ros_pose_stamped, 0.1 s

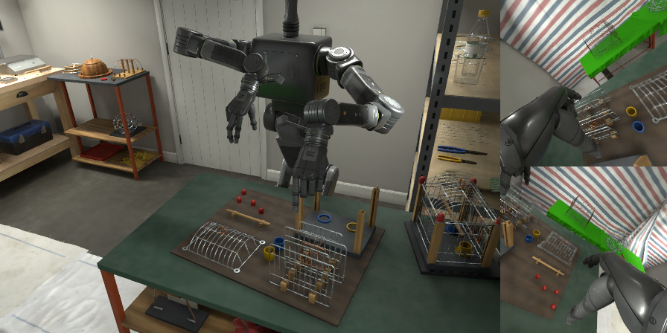R 430 79 273, 0 0 -100, 100 0 0, 96, tips 15 -12 123, 24 105 124, 6 106 125, -10 40 66, -21 39 60. L 611 392 226, 0 0 -100, -98 -20 0, 72, tips 15 12 123, 15 -106 124, 6 -43 75, -10 -41 66, -21 -39 60. Base. Camera 1350 768 757, -71 -52 -47, -57 82 -4
right_pose: {position: {x: 0.4296, y: 0.0788, z: 0.2726}, orientation: {x: 0.707, y: 0.707, z: -0.003, w: 0.001}}
right_gripper: {position: 0.0960}
right_thumb: {thumb_x: 0.0150, thumb_y: -0.0123, thumb_z: 0.1230}
right_index: {index_x: 0.0240, index_y: 0.1054, index_z: 0.1244}
right_middle: {middle_x: 0.0061, middle_y: 0.1063, middle_z: 0.1253}
right_ring: {ring_x: -0.0100, ring_y: 0.0404, ring_z: 0.0662}
right_little: {little_x: -0.0209, little_y: 0.0394, little_z: 0.0597}
left_pose: {position: {x: 0.6111, y: 0.3918, z: 0.2260}, orientation: {x: 0.774, y: -0.633, z: 0.001, w: 0.001}}
left_gripper: {position: 0.0716}
left_thumb: {thumb_x: 0.0151, thumb_y: 0.0123, thumb_z: 0.1230}
left_index: {index_x: 0.0155, index_y: -0.1055, index_z: 0.1238}
left_middle: {middle_x: 0.0063, middle_y: -0.0431, middle_z: 0.0746}
left_ring: {ring_x: -0.0103, ring_y: -0.0405, ring_z: 0.0660}
left_little: {little_x: -0.0210, little_y: -0.0394, little_z: 0.0597}
base: {forward: 0.0000, left: 0.0000, turn_left: 0.000}

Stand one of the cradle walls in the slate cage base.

right_pose: {position: {x: 0.4299, y: 0.0776, z: 0.2727}, orientation: {x: 0.707, y: 0.707, z: -0.002, w: 0.000}}
right_thumb: {thumb_x: 0.0149, thumb_y: -0.0120, thumb_z: 0.1231}
right_index: {index_x: 0.0240, index_y: 0.1054, index_z: 0.1243}
right_middle: {middle_x: 0.0059, middle_y: 0.1063, middle_z: 0.1253}
right_ring: {ring_x: -0.0101, ring_y: 0.0397, ring_z: 0.0657}
right_little: {little_x: -0.0206, little_y: 0.0395, little_z: 0.0597}
left_pose: {position: {x: 0.6112, y: 0.3907, z: 0.2263}, orientation: {x: 0.774, y: -0.633, z: 0.001, w: 0.000}}
left_gripper: {position: 0.0711}
left_thumb: {thumb_x: 0.0150, thumb_y: 0.0120, thumb_z: 0.1231}
left_index: {index_x: 0.0154, index_y: -0.1056, index_z: 0.1240}
left_middle: {middle_x: 0.0063, middle_y: -0.0431, middle_z: 0.0745}
left_ring: {ring_x: -0.0104, ring_y: -0.0405, ring_z: 0.0660}
left_little: {little_x: -0.0206, little_y: -0.0395, little_z: 0.0597}
base: {forward: -0.0054, left: 0.0283, turn_left: -0.007}
